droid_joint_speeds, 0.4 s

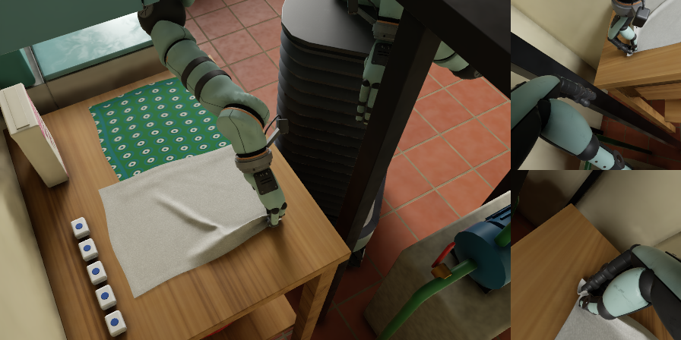R joints 40 33 -51 93 52 -61 34, 489 -67 13, 1 1 -100, 76 64 1, 1, tips 12 31 104, 18 45 106, 3 45 105. L joints 8 5 -53 143 87 153 154, 276 52 144, 0 0 -100, -100 0 0, 81, tips 13 10 103, 18 -89 104, 3 -89 105. Torso joints 258. Camera 904 21 783, -54 -16 -83, -28 96 0

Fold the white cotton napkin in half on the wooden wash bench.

[-0.03, 0.02, 0.00, 0.03, -0.01, 0.00, 0.00, 1.00, 0.000, 0.007, 0.001, -0.002, -0.002, -0.001, 0.000, -0.011, 0.001, 0.00, 0.00, 0.00, 0.00, 0.00, 0.00, 0.00, 0.00, 0.000, 0.000, 0.000, 0.000, 0.000, 0.000, 0.000, 0.000, 0.000, 0.000]
